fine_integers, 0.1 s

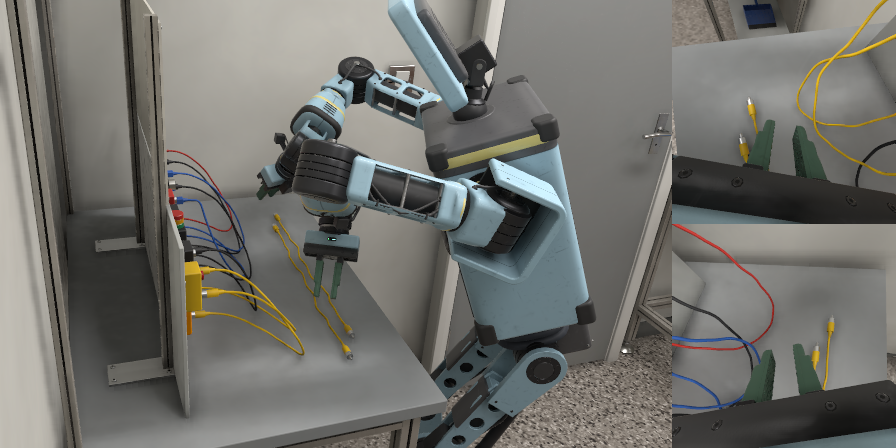R 546 -218 131, 47 -44 -76, -69 -73 -1, 24. L 354 197 108, 4 64 -77, 100 -6 0, 24. Base. Camera 296 1383 848, 4 -90 -44, -99 -7 7
54590,-21751,13087,25418,-10162,9372,2353,35373,19720,10814,-18832,-17722,-6756,2351,0,0,0

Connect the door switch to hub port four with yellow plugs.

53283,-24289,10322,23851,-12416,8750,2353,32335,22224,9209,-16842,-19215,-6056,2351,-3,-1,0
